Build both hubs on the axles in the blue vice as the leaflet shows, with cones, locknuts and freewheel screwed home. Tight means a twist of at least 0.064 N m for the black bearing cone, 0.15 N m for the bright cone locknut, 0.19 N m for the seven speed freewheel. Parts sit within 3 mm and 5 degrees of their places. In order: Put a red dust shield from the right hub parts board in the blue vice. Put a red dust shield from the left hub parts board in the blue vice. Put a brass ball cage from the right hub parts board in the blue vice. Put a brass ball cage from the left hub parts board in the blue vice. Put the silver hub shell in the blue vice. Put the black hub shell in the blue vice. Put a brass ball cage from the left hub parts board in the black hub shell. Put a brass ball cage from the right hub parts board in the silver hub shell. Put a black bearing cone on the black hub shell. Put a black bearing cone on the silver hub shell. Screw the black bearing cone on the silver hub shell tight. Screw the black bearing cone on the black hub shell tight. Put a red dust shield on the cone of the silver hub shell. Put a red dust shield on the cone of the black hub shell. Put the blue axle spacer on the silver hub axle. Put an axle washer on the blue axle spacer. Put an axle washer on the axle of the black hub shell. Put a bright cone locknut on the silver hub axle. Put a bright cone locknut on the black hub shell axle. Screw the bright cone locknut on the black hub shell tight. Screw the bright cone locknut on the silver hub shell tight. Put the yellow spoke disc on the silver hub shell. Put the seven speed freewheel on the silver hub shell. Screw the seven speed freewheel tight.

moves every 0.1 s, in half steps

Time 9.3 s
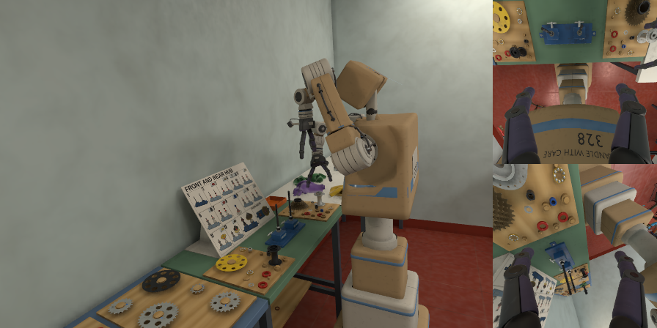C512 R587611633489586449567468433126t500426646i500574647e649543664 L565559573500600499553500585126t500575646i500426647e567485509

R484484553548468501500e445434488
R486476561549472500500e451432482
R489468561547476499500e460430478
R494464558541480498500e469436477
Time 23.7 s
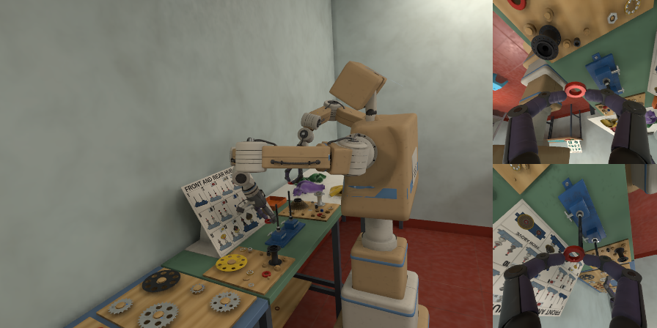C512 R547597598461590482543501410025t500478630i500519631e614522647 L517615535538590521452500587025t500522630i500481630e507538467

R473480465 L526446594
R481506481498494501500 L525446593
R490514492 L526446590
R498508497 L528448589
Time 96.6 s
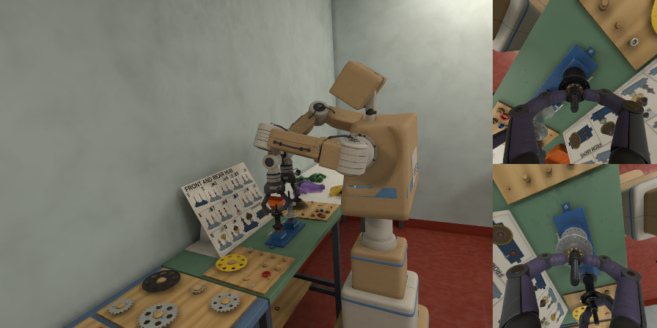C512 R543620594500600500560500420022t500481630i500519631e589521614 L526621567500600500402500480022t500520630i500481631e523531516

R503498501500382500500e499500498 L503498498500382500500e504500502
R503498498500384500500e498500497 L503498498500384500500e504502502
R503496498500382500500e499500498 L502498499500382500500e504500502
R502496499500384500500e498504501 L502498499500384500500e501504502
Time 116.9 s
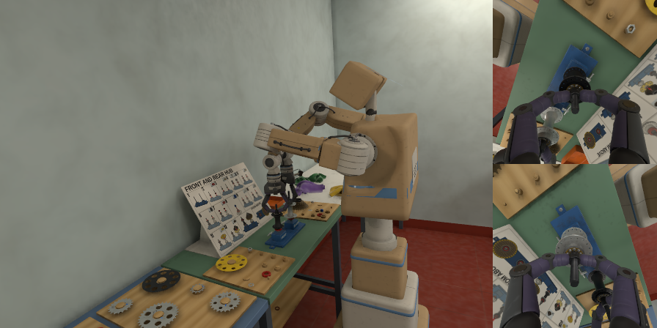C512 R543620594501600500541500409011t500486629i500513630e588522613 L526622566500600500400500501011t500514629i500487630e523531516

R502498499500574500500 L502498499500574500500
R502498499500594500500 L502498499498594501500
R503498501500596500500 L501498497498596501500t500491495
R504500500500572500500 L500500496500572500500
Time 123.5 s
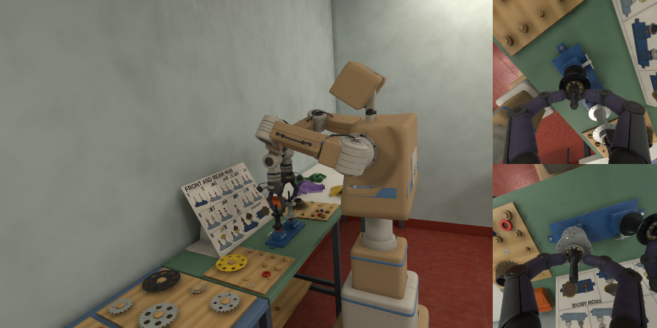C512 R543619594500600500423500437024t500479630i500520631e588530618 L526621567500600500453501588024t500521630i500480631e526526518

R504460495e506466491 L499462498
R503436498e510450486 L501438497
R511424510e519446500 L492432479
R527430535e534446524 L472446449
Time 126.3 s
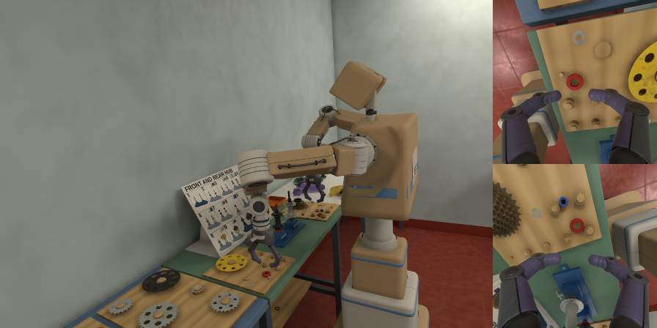C512 R577632618500600500559500419039t500472630i500528631e610529647 L508643499500600501423500564038t500528630i500473631e509544454

R527526513500460500500e516528521
R526526512500460500500e516536521
R526526512500462500500e518538522
R523522509501466502500e515534516
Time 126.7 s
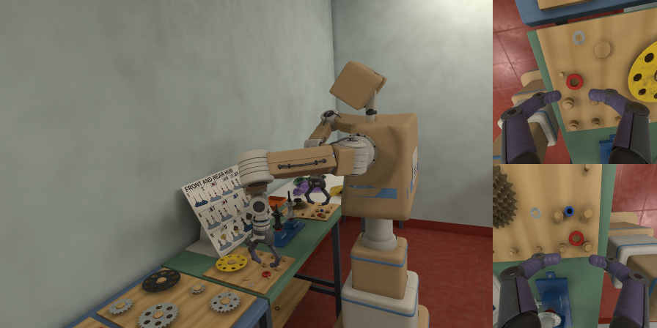C512 R582638621500600500579499439039t500472630i500528631e613535651 L508643499500600501423500564038t500528630i500473631e509544454

R517520508501474502500
R512522504500484500500
R509520504500492500500
R506512501
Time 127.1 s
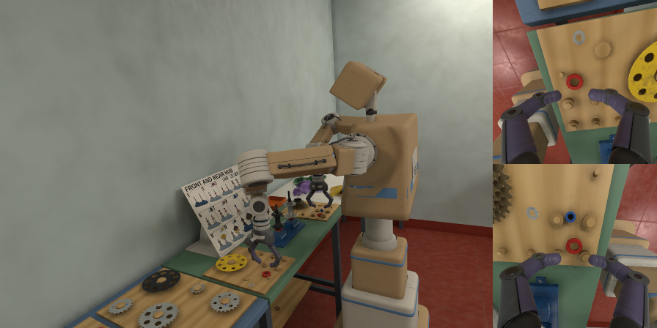C512 R585643622500600500587500450039t500472630i500528631e614539653 L508643499500600501423500564038t500528630i500473631e509544454

R503504501
hold
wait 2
R502506499 L502504499
R502516499 L502514499
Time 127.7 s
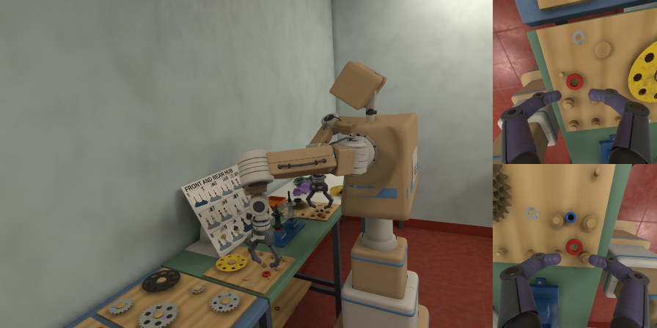C512 R585643622500600500587500450039t500472630i500528631e614540653 L508643499500600501423500564038t500528630i500473631e509544454

R500526500e496532500 L502526499
R500532500e501542502 L502532499
R502530499 L502528499
R502524499 L502524499
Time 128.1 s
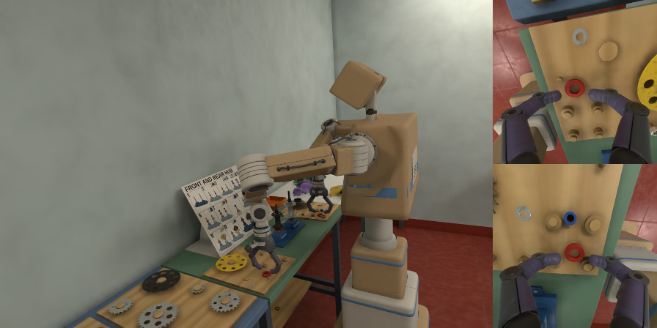C512 R584650622500600500587500450039t500472630i500528631e614547653 L508650499500600501423500564038t500528630i500473631e508548455

R502518499 L502518499
R503514501 L502514499
R503508501
R502502499 L503500501
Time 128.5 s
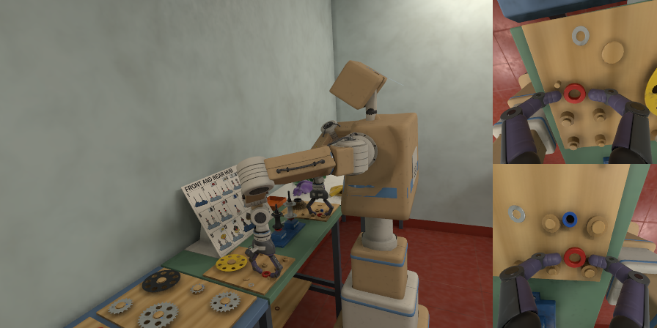C512 R584653622500600500587500450039t500472630i500528630e613549653 L508653499500600501423500564038t500528630i500473630e508549456

hold
hold
R503500501t500506501i500496501 Lt500494500i500505501
R501500502
Rt500505500i500496501
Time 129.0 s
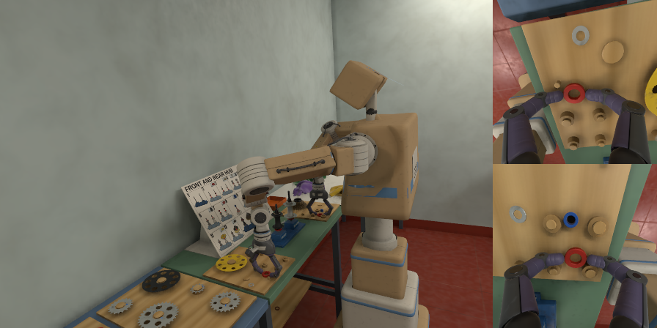C512 R584653623500600500587500450031t500477630i500525630e614549653 L508653499500600501423500564030t500523630i500476630e508550456

Ri500495500 Lt500502500i500501500
Ri500495500 Lt500500499i500504499
Rt500498499i500498499 Lt500497498i500508497
Rt500501499i500495498 Lt500495497i500510496
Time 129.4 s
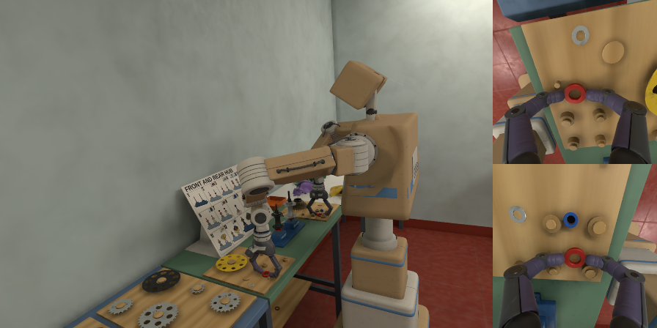C512 R584653623500600500587500450029t500477629i500522630e614549653 L508653499500600501423500564028t500523629i500478630e508550456

Rt500504498i500492497
Ri500492497 Lt500493498i500509497
Rt500506498i500491497
hold
Rt500507498
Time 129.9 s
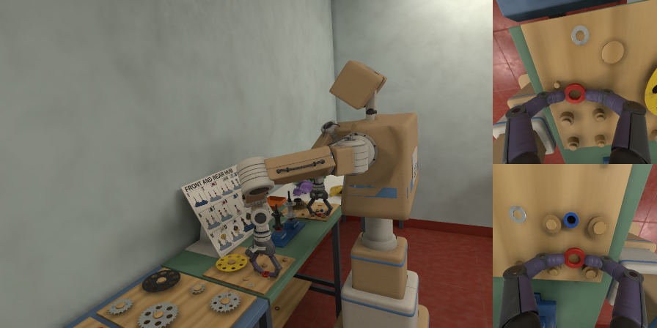C512 R584653623500600500587500450026t500478629i500521630e613549653 L508653499500600501423500564027t500522630i500479630e508550456

hold
Ri500491497
R504498500
R504490500 L502488499
R502478499 L502476499
R499458498 L504458502i500510496
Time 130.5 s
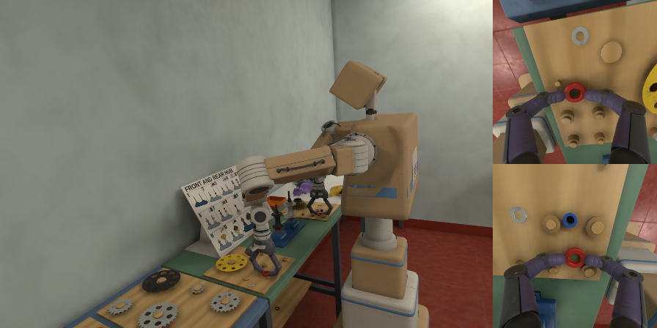C512 R584652623500600500587500450026t500478630i500521630e614548653 L508652499500600501423500564026t500522630i500479630e508549455

R495442496 L504442510
R478428483 L512434537
R459420472 L520432565
R442416461 L523432585
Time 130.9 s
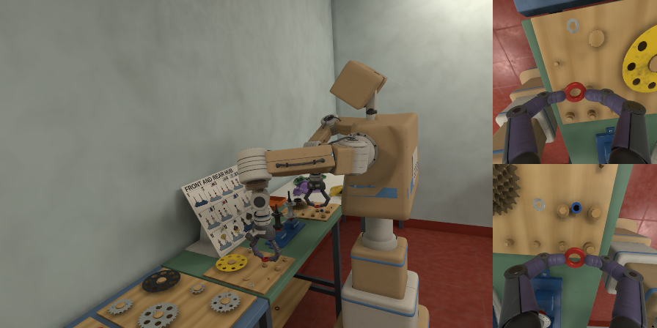C512 R579638619499600500587501450026t500478630i500521630e612539651 L510639506500600501423499564026t500522630i500479630e508542459

R437416457 L524434591
R436416455 L526434594e502460593
R436416455e459446446 L528436593e510456591
R436416455e463446441 L528436593e518450593
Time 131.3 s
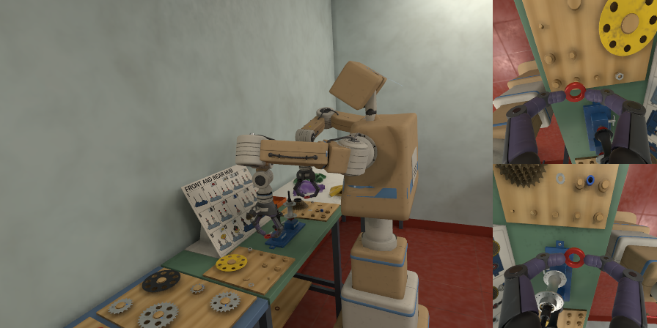C512 R566621610500600500587500450026t500478630i500520630e603529641 L514626525500600501423499564026t500522630i500479630e508533477

R437416457e466442434 L528436593e527446592
R436416455e470440427 L526436594e532452588
R436420455e471450424 L525436593t500493497i500509497e538460583
R442430456e471466424 L526436594e548454583
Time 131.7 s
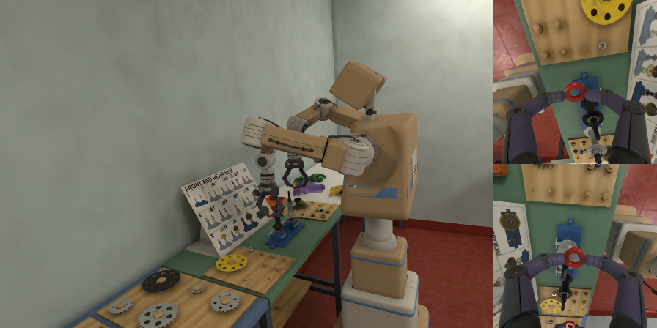C512 R552604601500600500587500450026t500478630i500520630e597517627 L519613545500600500423500564026t500522630i500479630e514523495

R448448459e474476429 L527438592e554458582
R465480467e479488445 L526448586
R481508477e483504466 L526464576t500492496i500510496
R494516490e490512488 L521490553
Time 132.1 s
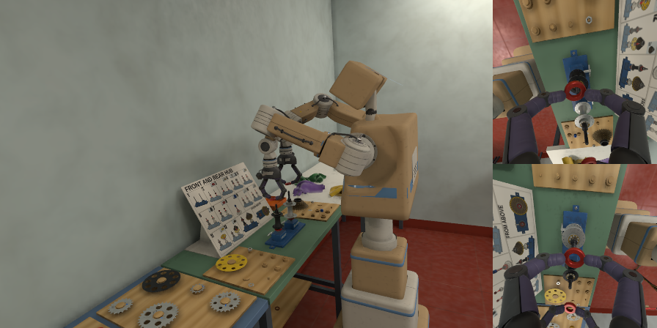C512 R544599595500600500587500450026t500478630i500520630e593513615 L524603562500600500423500564025t500522630i500480630e524517510

R500510496 L518512532
R502502499 L510516512
L507508503
hold
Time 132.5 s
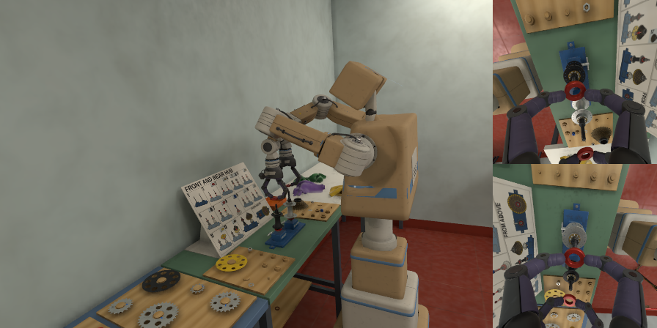C512 R543601594500600500587500450026t500478630i500520630e592514615 L526606567500600500423500564025t500522630i500479630e527519514

hold
hold
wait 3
L501498497
hold
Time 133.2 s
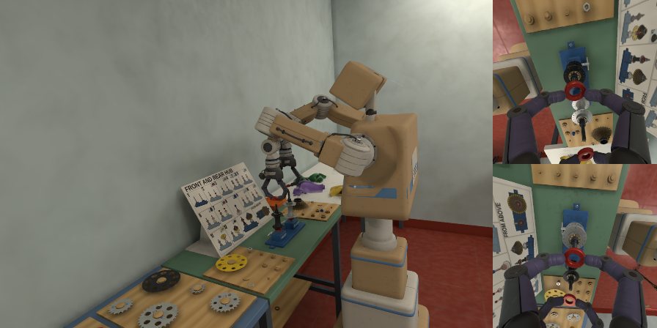C512 R544601594500600500587500450026t500478630i500520630e592514615 L526606567500600501423500564025t500522630i500479630e526519514

L502498496
hold
hold
hold
R503500498502500503500 L502502499504500502500
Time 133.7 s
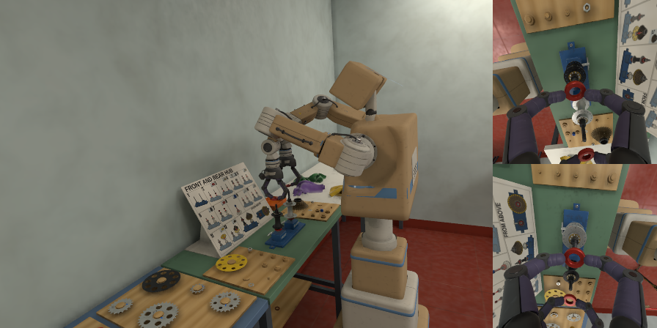C512 R544601594500600500587500450026t500478630i500520630e592514615 L526606567500600501423499564025t500522630i500479630e526519514

R503504498506500506500 L502506499509500504500
R504510500511500510500 L503512498515500505500
R506516498513500513500 L506518498518500505500
R506524498510500512500 L506530498515500505500
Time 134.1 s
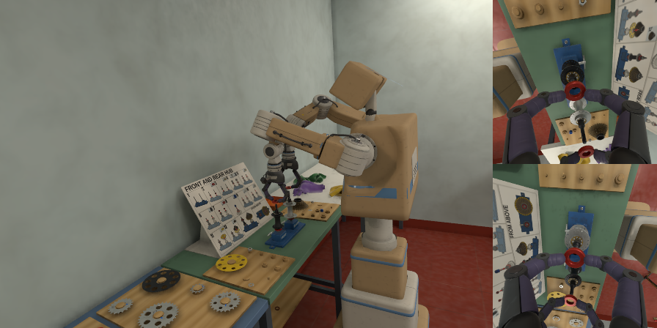C512 R544604594492599507586510450026t500478630i500520630e593514616 L526610567496599511423490563025t500522630i500479630e522520509

R504532500507500507500 L504538500
R504544502 L502544499503500501500
R503552501 L502542499
R503548501 L502532499
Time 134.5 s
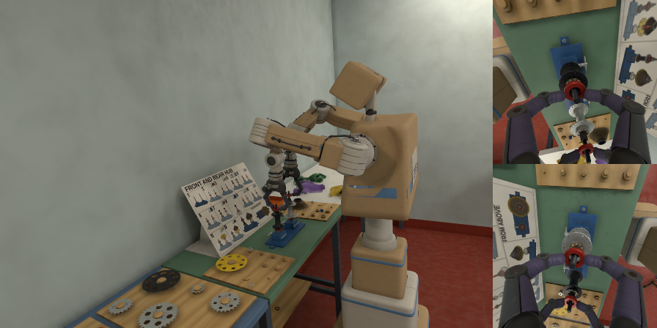C512 R544614595491599509586513451026t500478630i500520630e590520617 L526619567496599513423489563025t500522630i500479630e520526509

R502534499 L504520500
R503522498 L504510500
R503516498 L503506498
R503508501
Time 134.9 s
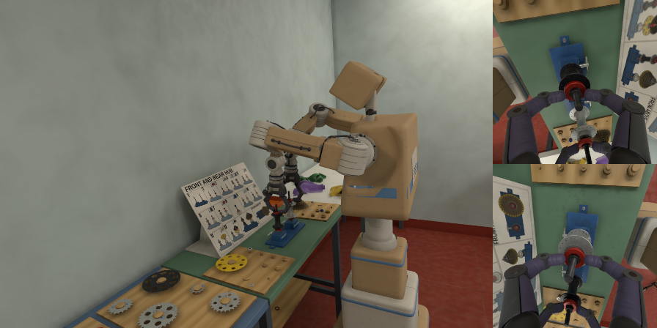C512 R544619594491599509586513451026t500478630i500520630e589524617 L527621567496599513423488563025t500522630i500479630e519529510

R503504501
hold
hold
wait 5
Rt500504498i500495498 Lt500496498i500505498
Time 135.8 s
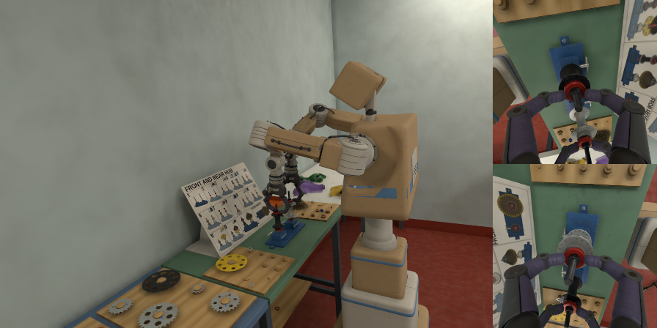C512 R544619595491599509586513451026t500478630i500520630e589524617 L526621567496599513423488563025t500522630i500479630e519529510

Rt500500499i500499500 Lt500501500i500501500
Rt500498500i500502500 Lt500502500i500498500
R504496500t500495500i500505500 Lt500504500i500495500
Rt500494501i500506500 Lt500505500i500493500
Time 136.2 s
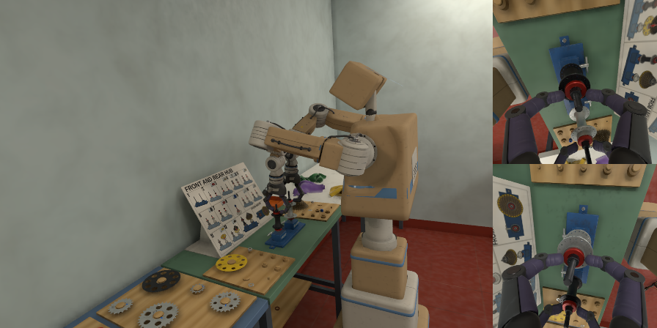C512 R544619595491599509586513451030t500476630i500522630e589524617 L526621567496599513423488563029t500524630i500478630e519529510

Rt500496500 Li500495500
Rt500499500
hold
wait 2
R506496506 L498494494
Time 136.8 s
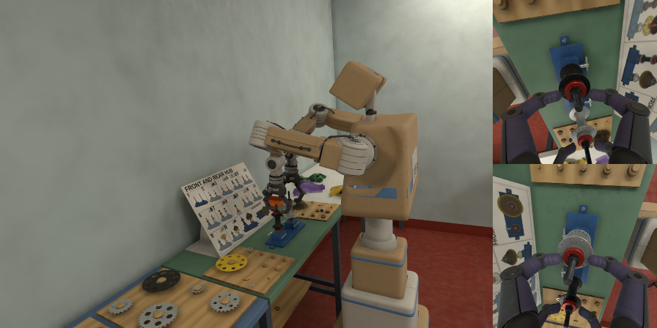C512 R544619595491599509586513451038t500472630i500527630e589524617 L526621567496599513423488563038t500528630i500473630e519529510

R511492514 L491490486
R520484528t500506500i500496501 L480484472t500493499i500505500
R531478545 L467480455
R539486551500510500500t500505500i500495500e532484546 L460486433499498498500t500495500i500505500
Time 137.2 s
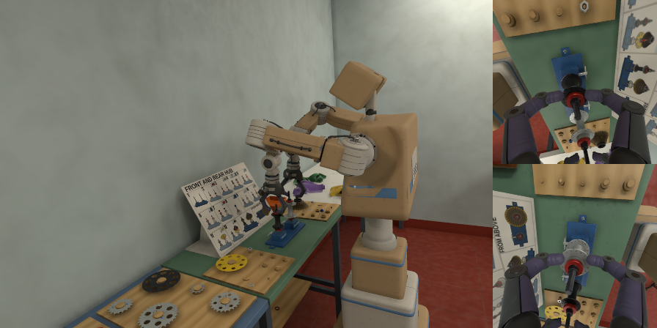C512 R548616602490599509586513450029t500478630i500524631e592522623 L521618560496599513423488563028t500522630i500477630e516527504

R545502545497524499500t500499499i500498499 L460504414496496498500t500502500i500501500e471494428
R545516538496534498500t500501499i500495498 L463522400494492499500t500500499i500504498
R545522533494538499500t500498500i500498500 L465528396494492499500t500502500i500501500
R545524533494538499500t500502499i500495498 L467530398493492497500t500498499i500505498
